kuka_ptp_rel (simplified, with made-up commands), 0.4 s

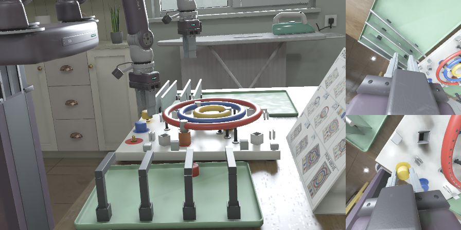R joints -51 54 21 97 -1 8 -1, 289 94 66, 0 0 -100, 80 -60 0, 33. L joints 26 22 40 89 0 29 3, 402 357 200, 0 0 -100, 48 -88 0, 28. Torso joints 780. Base. Camera 571 -1038 383, -17 95 -28, 99 16 -7

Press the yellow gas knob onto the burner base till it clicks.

R: PTP_REL {A1 -0.01, A2 3.07, A3 0.26, A4 -2.42, A5 -0.06, A6 -0.83, A7 0.07}
R: GRIP(0.0)
L: PTP_REL {A1 0.02, A2 0.37, A3 -0.15, A4 -0.38, A5 0.02, A6 0.25, A7 -0.03}
